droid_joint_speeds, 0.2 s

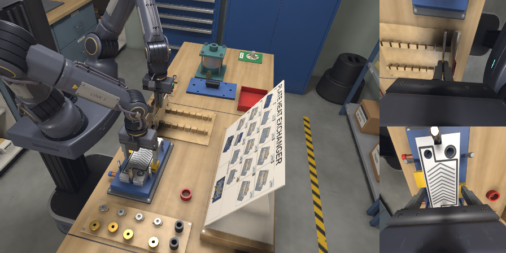R joints 22 26 28 118 -43 49 -54, 392 -214 72, 0 1 -100, 100 0 0, 92. L joints -17 33 17 113 -34 52 -33, 371 43 103, 0 0 -100, -100 -1 0, 3. Torso joints 481. Base. Camera 668 -753 756, -15 72 -67, 97 24 4

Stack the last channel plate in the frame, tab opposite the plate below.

[0.02, -0.14, 0.09, -0.04, 0.16, 0.15, -0.12, 0.16, 0.00, -0.12, 0.07, -0.06, 0.10, 0.17, -0.07, 1.00, 0.001, 0.000, 0.000, 0.00]
